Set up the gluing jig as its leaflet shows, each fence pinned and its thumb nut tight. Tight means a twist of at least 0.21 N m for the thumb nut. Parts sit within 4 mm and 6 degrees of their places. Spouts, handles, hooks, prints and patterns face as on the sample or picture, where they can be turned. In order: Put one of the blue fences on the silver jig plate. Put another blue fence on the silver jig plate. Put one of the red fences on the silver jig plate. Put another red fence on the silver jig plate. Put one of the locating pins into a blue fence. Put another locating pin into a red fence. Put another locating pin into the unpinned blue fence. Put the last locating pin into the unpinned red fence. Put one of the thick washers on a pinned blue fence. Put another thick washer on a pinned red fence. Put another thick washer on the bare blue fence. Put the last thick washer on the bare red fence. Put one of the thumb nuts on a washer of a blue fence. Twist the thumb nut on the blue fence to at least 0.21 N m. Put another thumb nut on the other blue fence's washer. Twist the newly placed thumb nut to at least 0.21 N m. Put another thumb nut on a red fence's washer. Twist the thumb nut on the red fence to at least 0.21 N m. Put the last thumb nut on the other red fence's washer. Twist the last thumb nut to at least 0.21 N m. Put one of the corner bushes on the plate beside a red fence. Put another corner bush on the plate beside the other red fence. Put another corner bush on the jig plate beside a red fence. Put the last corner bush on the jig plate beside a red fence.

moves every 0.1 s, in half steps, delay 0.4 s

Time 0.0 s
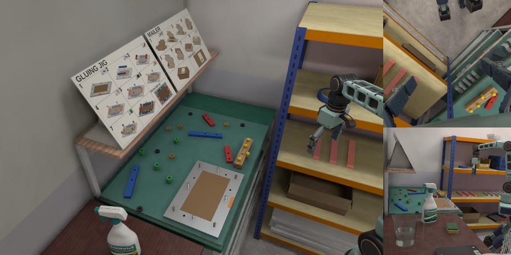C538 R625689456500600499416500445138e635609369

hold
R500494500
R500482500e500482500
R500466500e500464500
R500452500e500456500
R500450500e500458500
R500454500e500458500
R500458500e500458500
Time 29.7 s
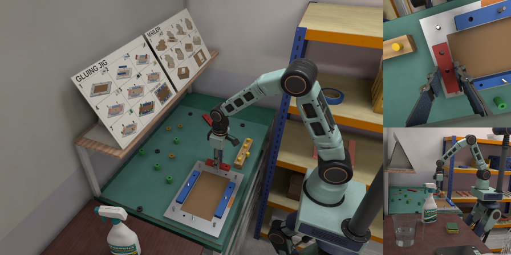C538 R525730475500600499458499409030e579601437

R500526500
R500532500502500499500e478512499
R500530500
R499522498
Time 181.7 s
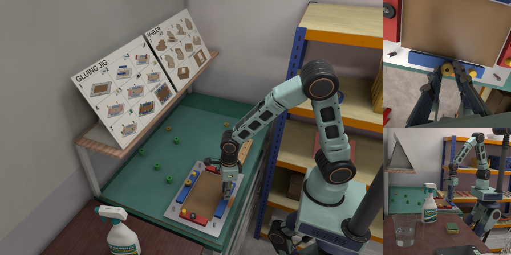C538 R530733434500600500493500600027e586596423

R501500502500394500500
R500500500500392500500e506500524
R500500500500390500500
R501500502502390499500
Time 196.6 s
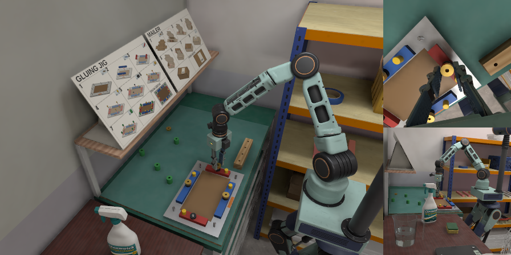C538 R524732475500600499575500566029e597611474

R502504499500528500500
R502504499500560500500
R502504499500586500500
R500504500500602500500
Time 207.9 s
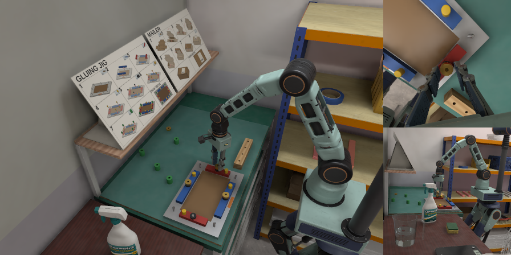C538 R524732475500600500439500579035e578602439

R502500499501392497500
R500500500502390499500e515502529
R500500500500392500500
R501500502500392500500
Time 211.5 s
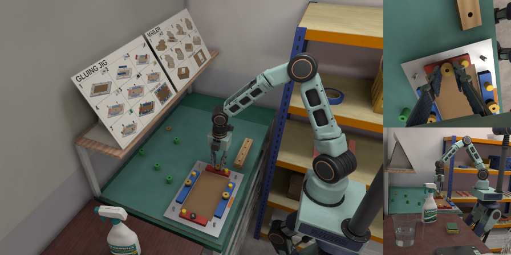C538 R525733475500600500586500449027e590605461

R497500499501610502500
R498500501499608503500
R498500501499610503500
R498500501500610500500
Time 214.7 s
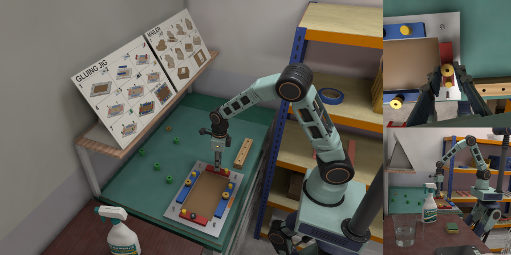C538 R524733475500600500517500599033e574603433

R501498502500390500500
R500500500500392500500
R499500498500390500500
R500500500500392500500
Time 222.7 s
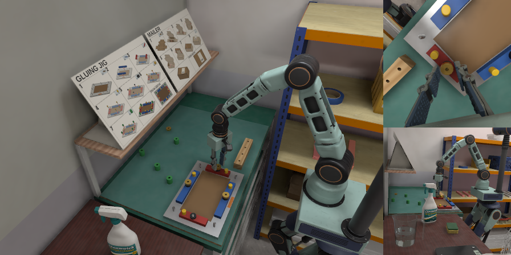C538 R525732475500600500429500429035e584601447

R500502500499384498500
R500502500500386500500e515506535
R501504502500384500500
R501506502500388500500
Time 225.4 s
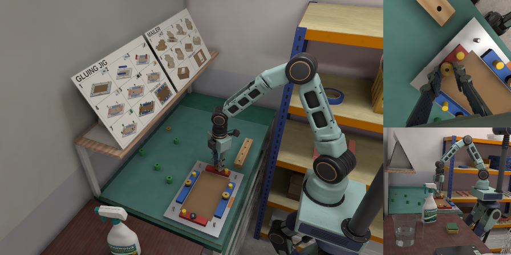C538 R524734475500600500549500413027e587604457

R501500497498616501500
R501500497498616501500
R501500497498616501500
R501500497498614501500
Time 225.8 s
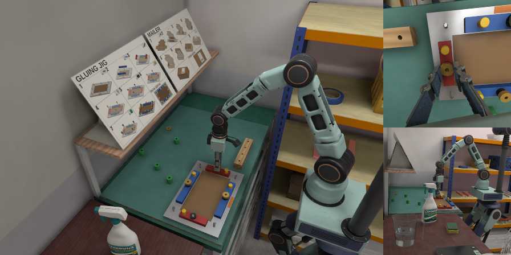C538 R525734475500600500465500406027e584602451

R501498497498614501500e492500482
R501498497498614501500
R501498497498616501500
R499498498498618501500
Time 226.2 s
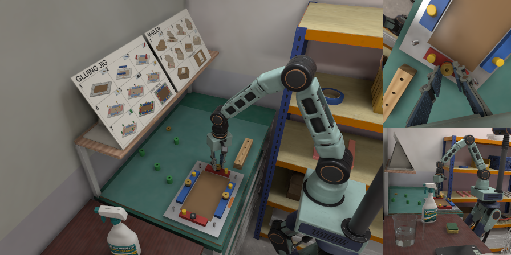C538 R525734475500600500405500468027e581602445

R500500500500618500500
R500500500500616500500
R500500500500616500500
R502500499500610500500
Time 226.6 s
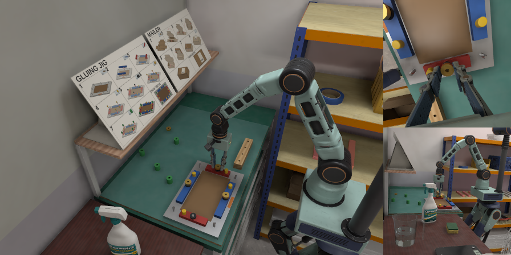C538 R525734475500600500413500550030e578602440

R502500499500598500500
R500502500500580500500
R499502498500546500500
R499500498500516500500
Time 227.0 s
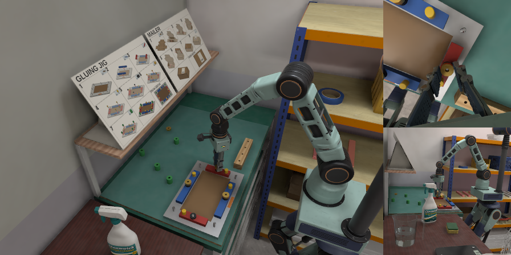C538 R525733475500600500482500598030e575603435

hold
hold
R500500500500502500518
hold
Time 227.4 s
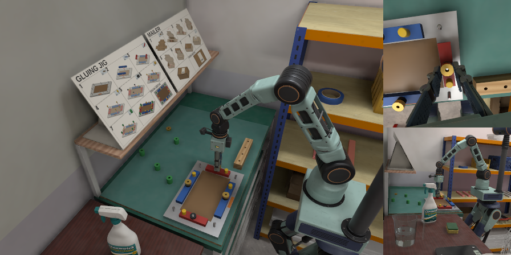C538 R525733475500600500529500596028e573604431

hold
R500500500
hold
hold
hold
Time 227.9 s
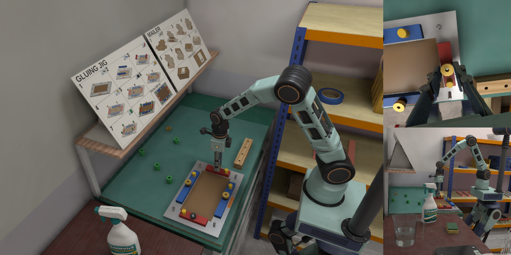C538 R525733475500600500530500596033e573604430

hold
R499480503
R497462514502502504500
R488464549505506515500
R477480587509510526500
R470494607512514532500
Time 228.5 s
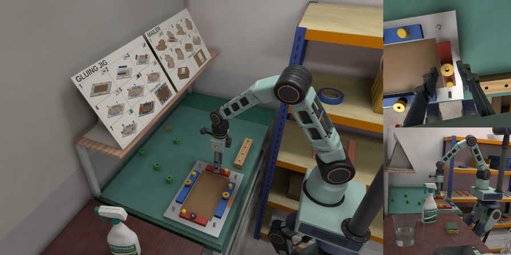C538 R525734475500600500530500595046e573604430

R465502611513514534500
R460504613514512531500
R454506616515510530500
R447506610515508529500e505524576
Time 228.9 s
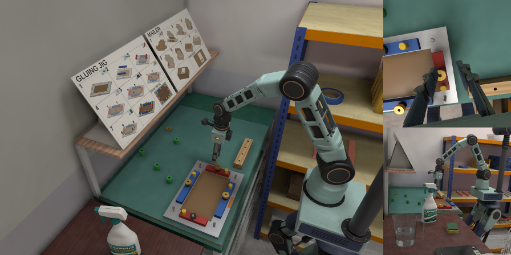C538 R522727485489599504534500594046e577602433

R442506603514506527500
R435508600513502525500
R426508595511498521500
R419508590510494518500
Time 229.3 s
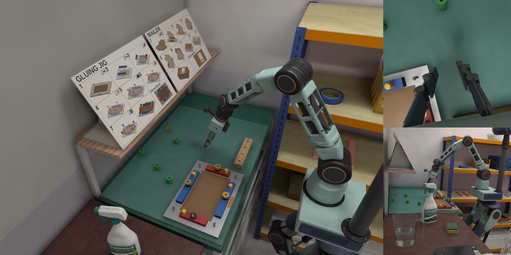C538 R513728509468593515542500591046e577605446

R411508587506490515500
R406510580506488513500
R403510577505488511500
R407512571505486511500
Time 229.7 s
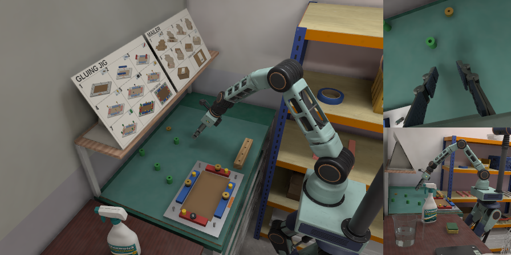C538 R499730531453585523544500590046e575613462

R416514563504486509500
R439518546503492507500
R461520526502496506500
R482510510
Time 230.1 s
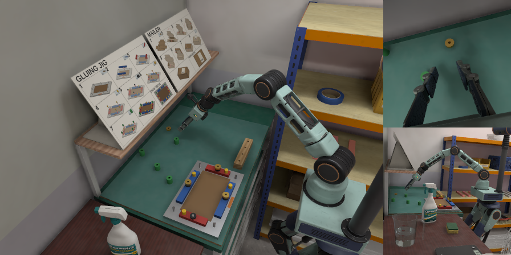C538 R480732549444580522537500593046e567631475

R494504502
hold
hold
R490518502
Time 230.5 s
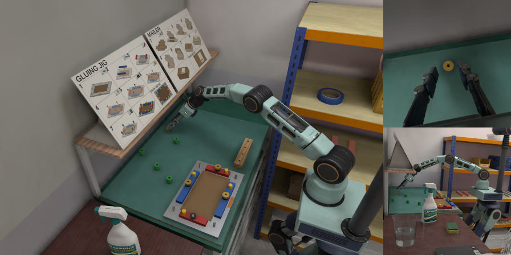C538 R467735559440577519531500595046e562650482

R481536506
R479540507
R485532505
R492516501
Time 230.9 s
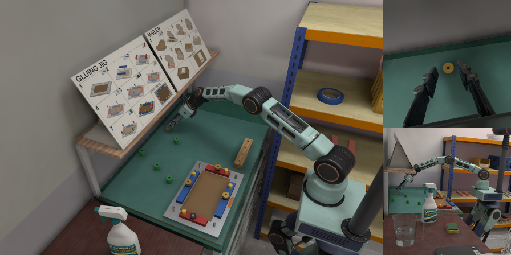C538 R466736560439577520530500595046e562651483

hold
hold
hold
R500500500500498500460
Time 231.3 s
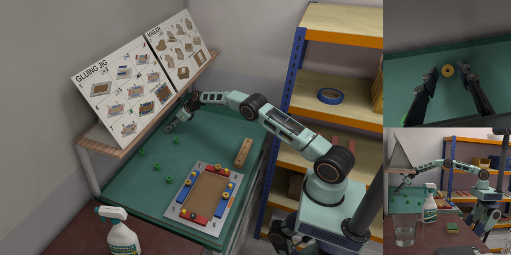C538 R462743561439577519530500595046e559660484

R500500500500498500460
R500500500500500500460
R500500500500500500461
hold
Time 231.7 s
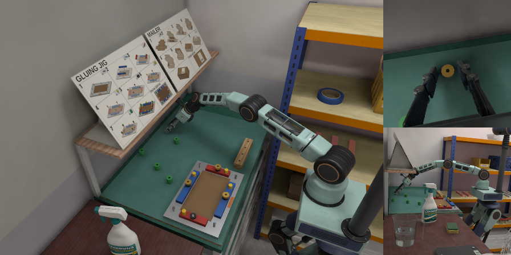C538 R462744561439577519530500595046e559661484

hold
hold
hold
R508482494
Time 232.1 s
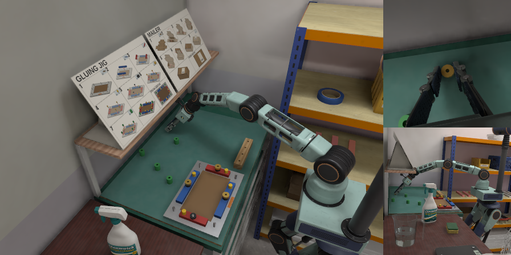C538 R462744561439577519530500596029e559661484

R520464485501496502500
R529452457502488504500
R535456430501478506500
R535462404501468506500
R533470396501464506500
R530476389500460509500
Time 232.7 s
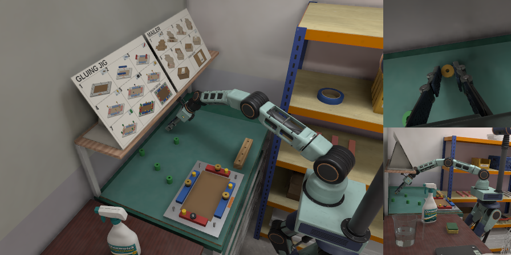C538 R464740559438576519529500596029e561655484

R529478387498458510500
R529480391497458508500e552470510
R528480390497458508500
R527480390497456508500
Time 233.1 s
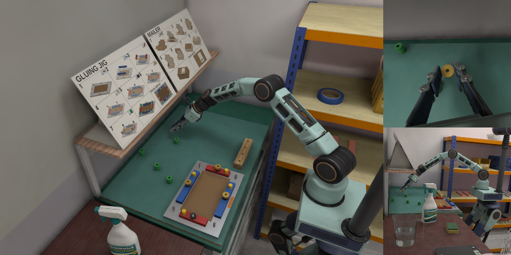C538 R471732541432573507509499600029e573635483

R527482390496456506500
R525482391495454504500
R526482389495452504500
R523482392497452503500
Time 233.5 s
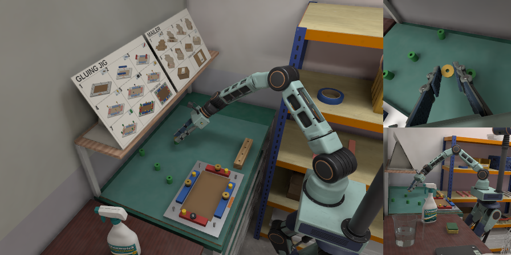C538 R478727517428568485479499598029e585626485

R522484390497450503500
R521484388496448502500
R519484389497446499500
R517484388501444497500
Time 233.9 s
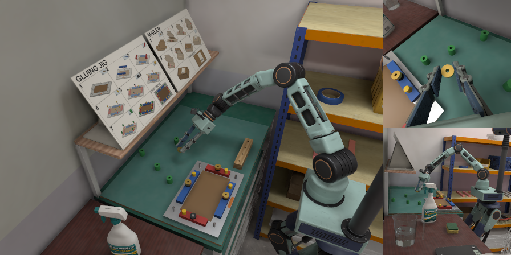C538 R484723493434564460448499585029e588623483

R516488386503440497500
R515490389505436496500
R511492395507436497500
R508494403510436498500
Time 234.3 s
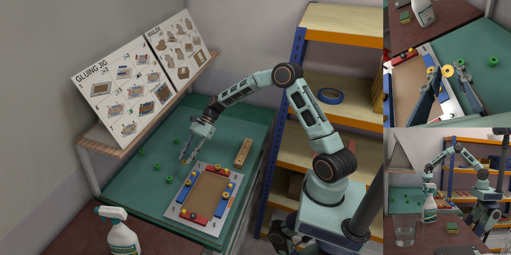C538 R488719469453562438420499560029e584622480

R507498410513440499500
R504504420511446500500
R504508424510450502500
R505516430510454502500
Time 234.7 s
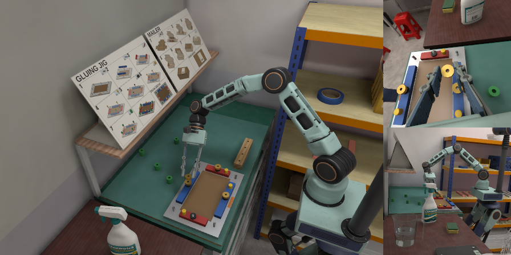C538 R492717445487566426402500517029e573624473

R504522435510458502500
R504534444506464504500
R502544455504470505500e466530478
R502544475503482503500
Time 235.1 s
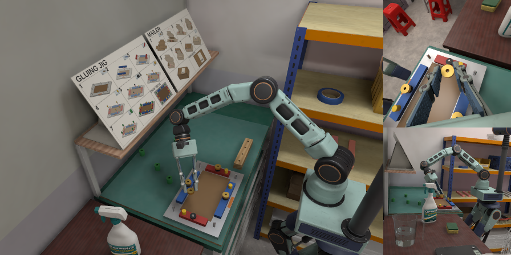C538 R493717427517572433403500475029e560628463

R502536488
R501520497500498500500
R500506500
hold
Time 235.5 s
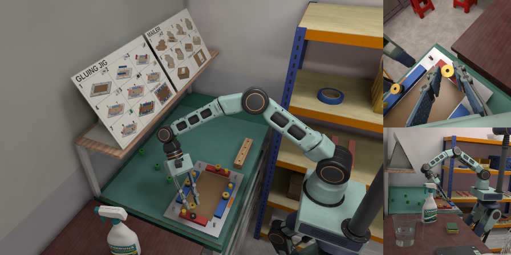C538 R494725414533576444414500449029e551634455

R500500500
hold
R500506500
R500512500500502500500
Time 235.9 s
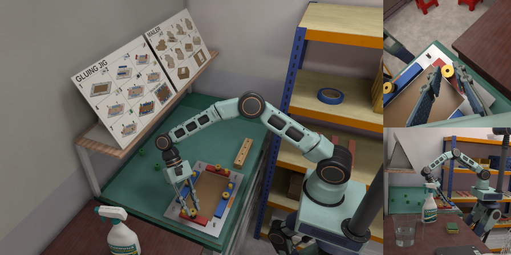C538 R494730413535577446416500446029e549636455

R500514500
R500512500
hold
hold
R500506500500500500510
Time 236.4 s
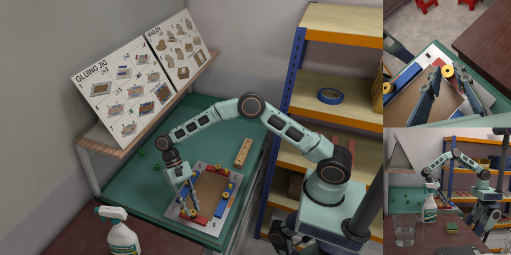C538 R494731413535577446416500446029e549637455

R500506500500500500509
hold
hold
R500498500503492501500
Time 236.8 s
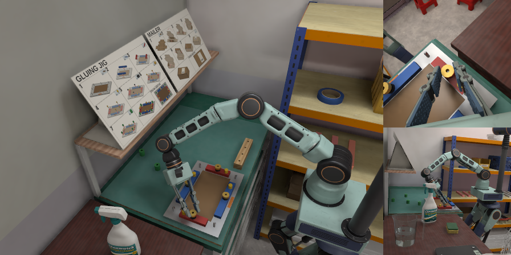C538 R494732413535576446416500446029e549637455

R499498498505476502500
R498498496506460504500
R498498496507448506500
R498496496508438509500
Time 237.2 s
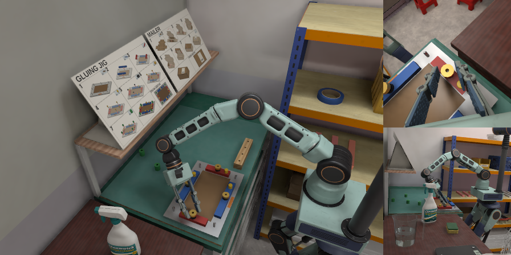C538 R495733413535576446416500446038e548638455

R498496494507432510500
R499498494507430510500
R500498496506426513500
R500498496504422514500
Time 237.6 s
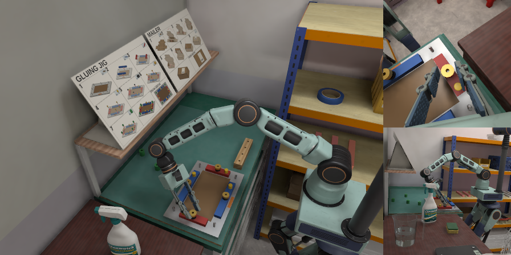C538 R494732413545580459433500426038e544641448

R502498495502420514500
R502498495497418514500e516462478
R503498497496412515500
R504500498494406516500
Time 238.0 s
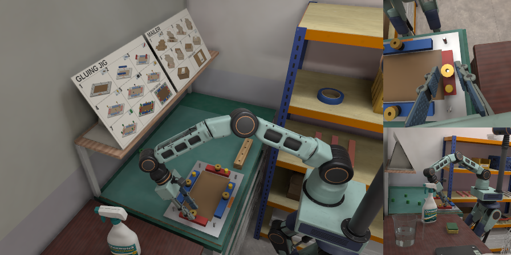C538 R494732411551585490481500402038e540643436

R504500498491402515500
R504498500486398513500e544442527
R504498500484394509500
R503500501483392505500
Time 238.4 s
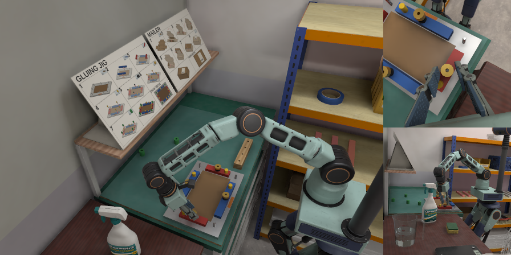C538 R494732411538591518543500410038e543635430

R503500501480392500500
R503500503481394495500e537484569
R502502504482392493500
R501504502483392490500
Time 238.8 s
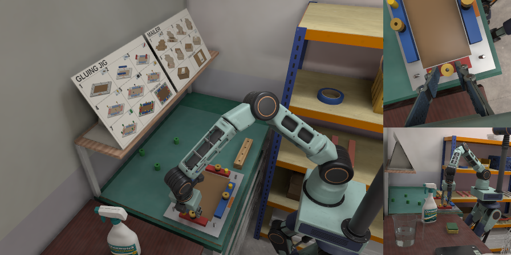C538 R495731410510595528594500465038e553622434

R498504501485394487500e503536577
R498506501489402485500
R497506503491416484500
R500504500495442489500
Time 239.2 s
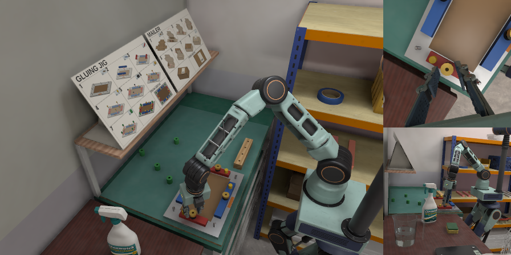C538 R496731411494599514590500544038e561618447

R500502500498474496500
hold
hold
R500500500500528500462
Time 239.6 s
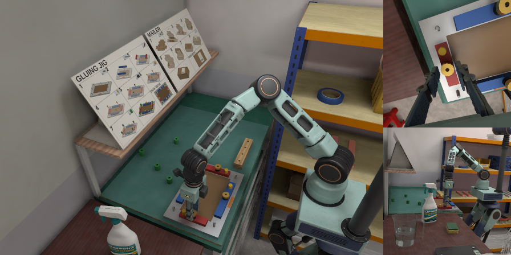C538 R496732411498600501538500593038e560626461

R500500500500560500500
R500500500500586500500
R498500501498604501500
R500500500499612503500e507474471
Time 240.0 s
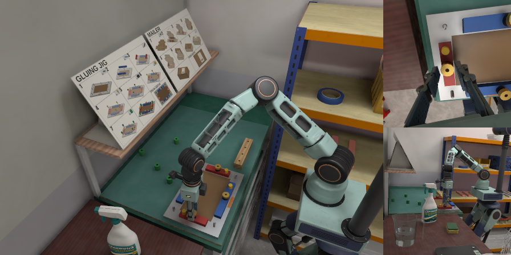C538 R495732411500600500527500596038e559628462

R500500500501616502500
R500500500500616500500
R501500502498616501500
R501500502501616502500
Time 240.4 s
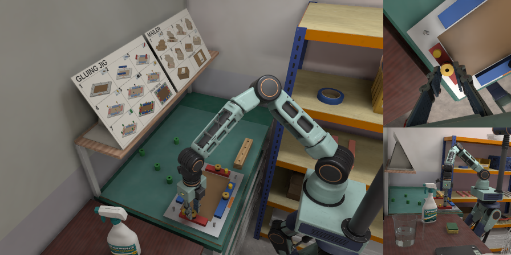C538 R496733411500600500576500565029e560623457

R500500500500616500500
R500500500500616500500e505484465
R500500500500616500500
R500500500500614500500
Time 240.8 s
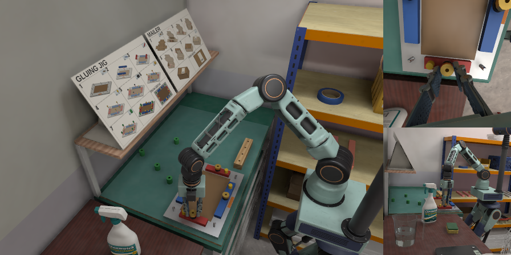C538 R496733411500600500599500484029e562618450

R500500500501614502500
R500500500501614502500
R500500500500614500500
R500500500500616500500
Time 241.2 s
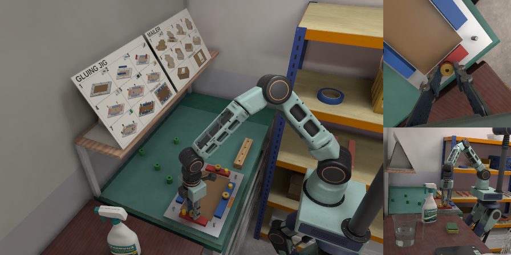C538 R496733411500600500552500414029e563614442

R500500500500616500500e503492472
R500500500499614503500
R500500500498616501500
R500500500500616500500
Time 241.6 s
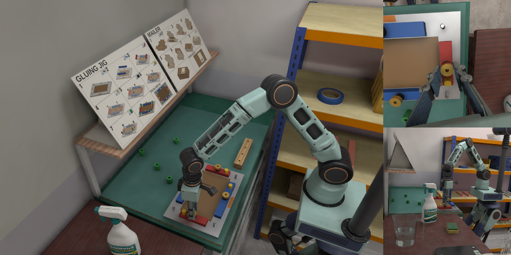C538 R496733411500600500469500405029e564611433

R500500500500616500500
R500500500501614502500
R498500501500614500500
R498500501500614500500
